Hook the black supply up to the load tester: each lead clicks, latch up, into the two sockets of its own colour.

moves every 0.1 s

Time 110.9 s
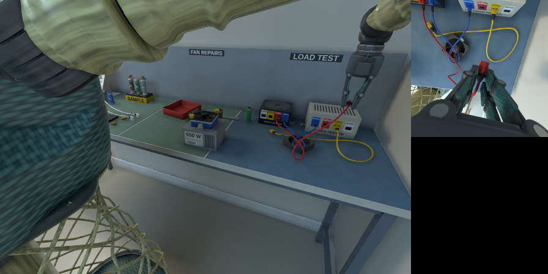C530 R621564409499600500581501442017e571474302

R532554516500498499500e511520537
R520553531500494499500e510519546
R508550543500490498500e509520553
R500545545500488498500
R497539538500491499500
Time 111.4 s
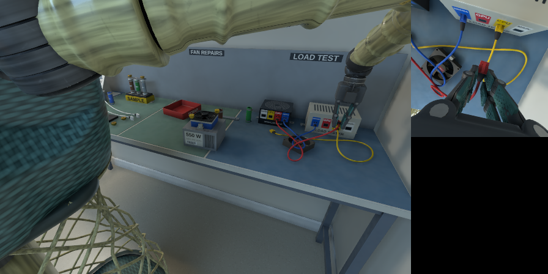C530 R628590427499600499588500453017e575485327

R498532528501494499500
R499526521
R499520516
R499515512500499500500
R499510508
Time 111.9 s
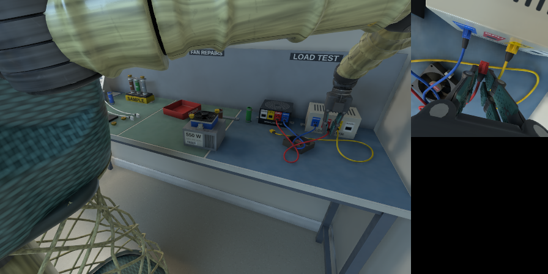C530 R627602436499600500590501457017e575492340

hold
hold
R499499499
hold
hold
hold
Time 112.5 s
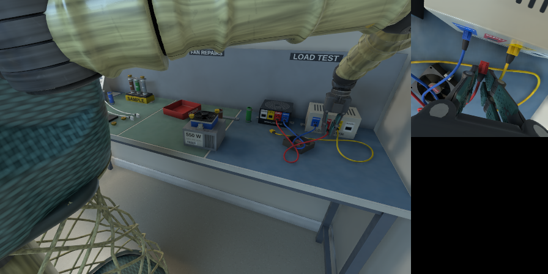C530 R627602436499600500590501457017e575493341

hold
R499499501
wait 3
R504502508504500497500
R508505516508500494500
R508505518508500494500
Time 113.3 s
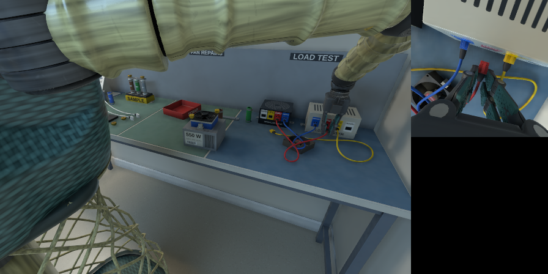C530 R629604441504600507590499457017e575494341

R507502515506500496500
R506500511
R504500509
R502500507
R502499506501500499500
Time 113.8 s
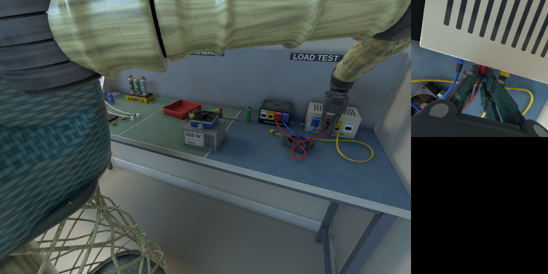C530 R632605446506599511590499457017e575495344

R502499505
R501499505
hold
hold
R502499507
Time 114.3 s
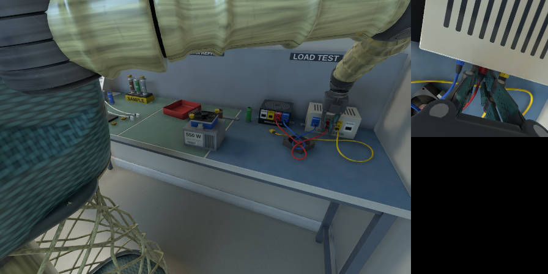C530 R632605446507599511590499457017e575496345

R503499509
R504498511
R504498510
hold
R503498508
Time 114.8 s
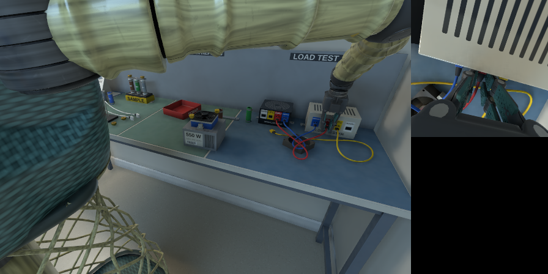C530 R632605447506599510590499457017e575497347

R501499505
R500499502
R499499501
hold
R499499501
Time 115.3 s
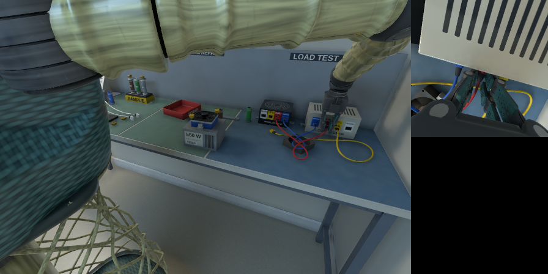C530 R632605447507599511590498457017e575496346

hold
R499499502500500500510
R499498502500500500505
hold
R500499500
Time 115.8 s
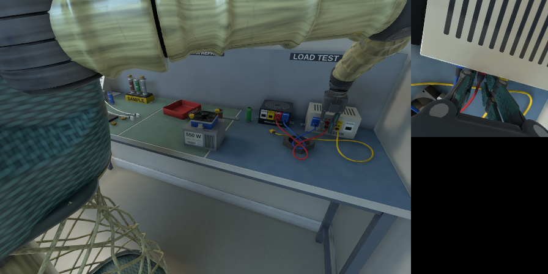C530 R632604447507599511590499457022e575496346

R499498499
R498490498
R495481498500499500500
R482477500499494501500
R468477502498488501500
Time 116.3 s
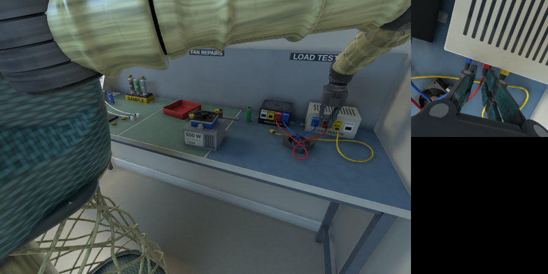C530 R627597447505599511593499463022e575492342

R457480505498485501500
R451483507497483502500
R447489507496481502500
R446494507496481501500
R446500507497481501500
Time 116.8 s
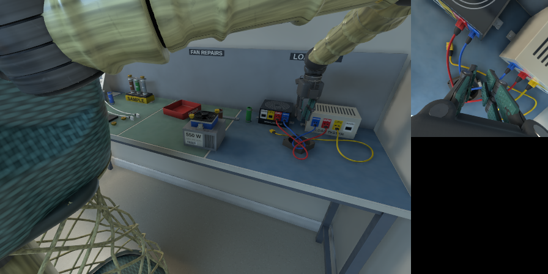C530 R601590449502600506600498495022e574483338

R447505506496481501500
R451510506496483501500
R456513506497484501500
R466512505498487501500
R475510503498490501500
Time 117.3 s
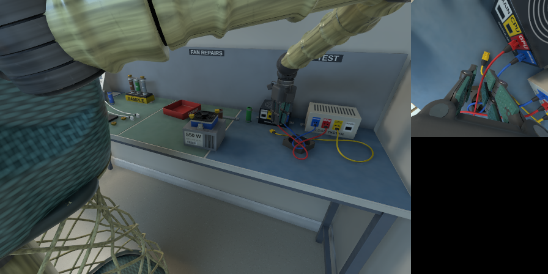C530 R578596451500600501597499524022e574482343

R481508502498493501500
R485507502499495500500
R492504501
R497501501
hold
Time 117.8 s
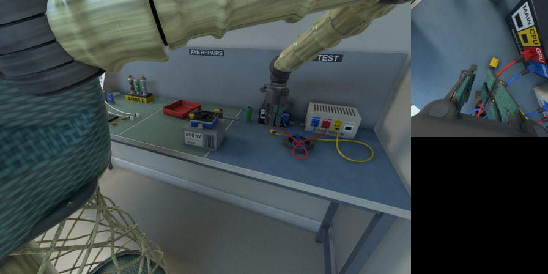C530 R573599451500600500595500530022e573482346

R500500500
hold
hold
R499506501500500500503
R499513503
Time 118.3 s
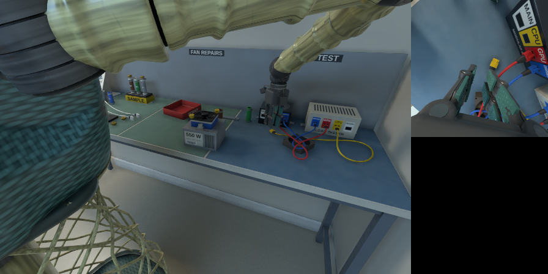C530 R573601452500600500595500530025e573483346

R499517504500501500500
R499517505
R499516504500501500500
R502514504
R509508504
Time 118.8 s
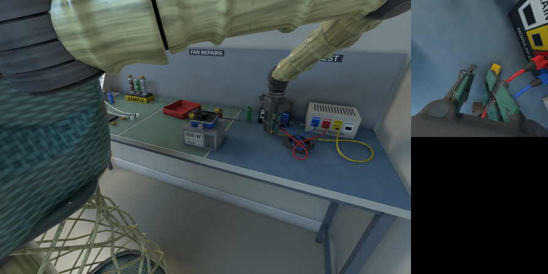C530 R573609454500600500596500528025e573488351

R513503504
R515501504
R514502504
R509505503
R503509502
